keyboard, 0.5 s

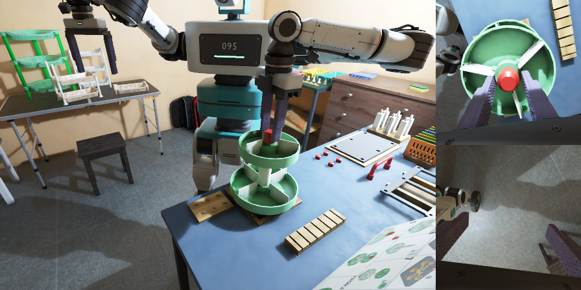R -446 175 855, 0 100 0, -98 0 21, 128. L 144 281 550, 0 100 0, 38 0 -92, 44. Base. Camera 517, 0 50 86, 100 0 0

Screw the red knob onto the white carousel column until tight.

L> r1 w1 q60
